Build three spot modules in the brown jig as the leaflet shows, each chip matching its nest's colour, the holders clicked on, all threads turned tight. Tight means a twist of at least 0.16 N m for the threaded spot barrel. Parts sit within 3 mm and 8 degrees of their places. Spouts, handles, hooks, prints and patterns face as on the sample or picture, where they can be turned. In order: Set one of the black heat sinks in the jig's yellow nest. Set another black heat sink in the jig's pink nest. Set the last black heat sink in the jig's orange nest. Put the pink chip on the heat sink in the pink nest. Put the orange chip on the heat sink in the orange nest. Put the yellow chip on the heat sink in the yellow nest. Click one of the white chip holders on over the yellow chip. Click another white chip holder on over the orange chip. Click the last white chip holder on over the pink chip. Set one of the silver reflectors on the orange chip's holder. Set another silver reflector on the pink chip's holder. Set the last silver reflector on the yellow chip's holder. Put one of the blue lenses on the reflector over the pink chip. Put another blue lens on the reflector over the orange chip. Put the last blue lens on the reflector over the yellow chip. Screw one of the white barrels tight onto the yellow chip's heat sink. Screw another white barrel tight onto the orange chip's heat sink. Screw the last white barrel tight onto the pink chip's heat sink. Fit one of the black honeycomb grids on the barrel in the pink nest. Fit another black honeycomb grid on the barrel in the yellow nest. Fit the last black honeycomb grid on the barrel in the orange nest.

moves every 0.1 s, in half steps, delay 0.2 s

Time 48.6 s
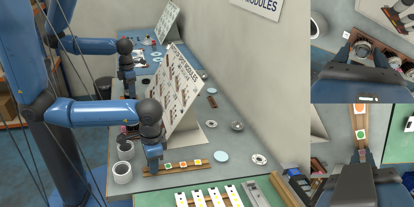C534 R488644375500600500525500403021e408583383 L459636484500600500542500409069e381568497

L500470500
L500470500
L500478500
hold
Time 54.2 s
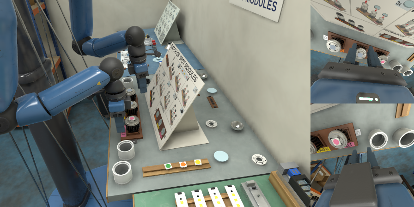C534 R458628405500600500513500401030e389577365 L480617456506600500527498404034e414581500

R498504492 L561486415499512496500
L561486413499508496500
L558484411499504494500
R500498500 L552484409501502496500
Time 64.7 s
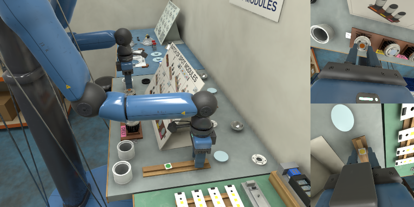C534 R526644380500600500502500400034e446579381 L459625484500600500526500403030e381568498

L500498500500488500500
R500500500
hold
hold
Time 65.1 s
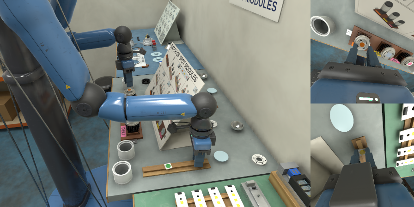C534 R526644380500600500502500400021e446579381 L460624484500600500536500407030e381568498

hold
R500498500
R500486500
R498470500
R488450503502504500500
R473434506504508499500
R445436512504516499500
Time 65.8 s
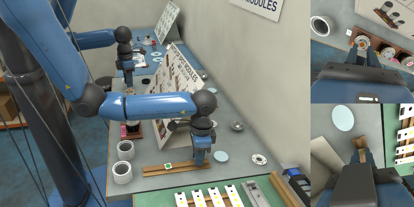C534 R525640380500600500501500400021e444579381 L460624484500600500536500407030e381568498

R420448520506522499500
R409462532504518499500
R407474541502510500500
R406480549498498502500
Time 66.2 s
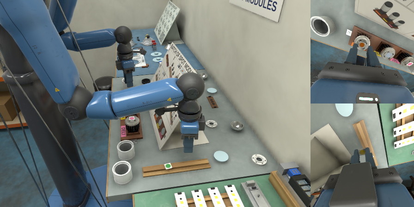C534 R512627384503600504489504401021e429582382 L460624484500600500536500407030e381568498

R411484552497486503500
R421486548497480503500
R432486537497482503500
R452490525497488503500
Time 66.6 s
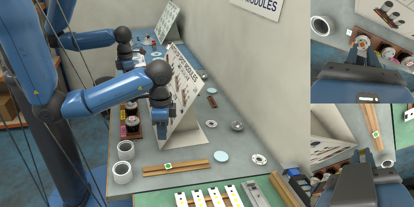C534 R492622394502600502493502400021e413583381 L459624484500600500536500407030e381568498

R470494515498492502500
R487498507
hold
hold
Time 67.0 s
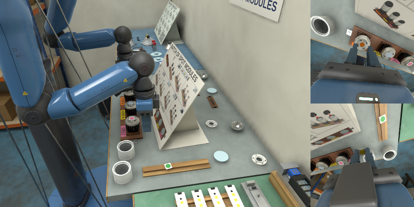C534 R483620399501600500502500400021e408583379 L459624484500600500536500407030e381568498

R500500500
hold
B500500505
B499499513
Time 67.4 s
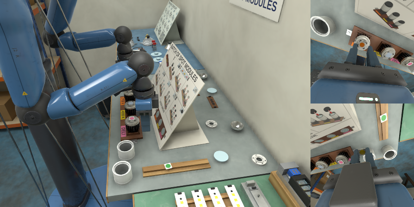C534 R483620399500600500502500400021e408583379 L460624484500600500536500407030e381568498

B499498523
B498498531
B498498540
B498497548
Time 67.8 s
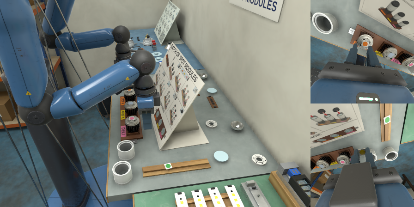C534 R485620404500600500508500400021e411583379 L456624487500600500542500409030e376568496

B497497555
B497496561
B497496566
B497495571
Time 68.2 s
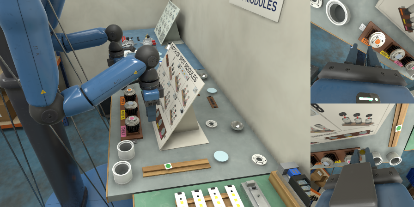C534 R488620417500600500525500403021e420583380 L446624493500600500556500417030e366568489

B496495575
B496495578
B496496579
B497495580
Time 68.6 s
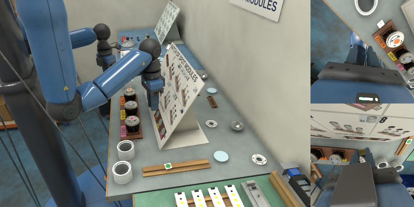C534 R489620434500600500546500411021e431583383 L430624499500600500574500432030e353568477

B497495579
B496495577
B496496574
B497496570
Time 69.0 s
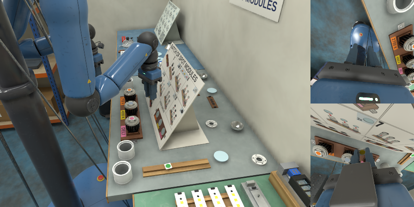C534 R485620453500600500566500425021e442583389 L413624502500600500588500452030e344568461

B497496565
B497496560
B497497553
B498497545
